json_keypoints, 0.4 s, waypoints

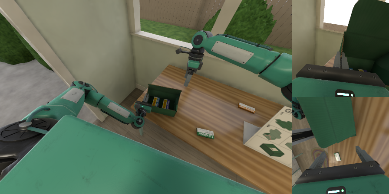R 614 -48 290, -27 0 -96, 96 0 -27, 101. L 539 170 138, 99 6 9, 6 -100 0, 2. Base. Camera 127 26 686, 57 21 -79, 35 -94 0
{"right": {"points": [646.3, -48.6, 406.0, 556.3, -48.2, 306.3, 672.5, -48.6, 274.3]}, "left": {"points": [419.7, 161.9, 127.9, 539.7, 158.5, 138.2, 538.3, 180.5, 138.2]}, "base": [0.0, 0.0, 0.000]}

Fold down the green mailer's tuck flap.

{"right": {"points": [649.8, 37.4, 394.0, 555.5, 31.5, 298.5, 669.9, 37.8, 261.3]}, "left": {"points": [419.1, 162.8, 127.7, 539.1, 160.0, 137.7, 537.8, 180.4, 137.7]}}
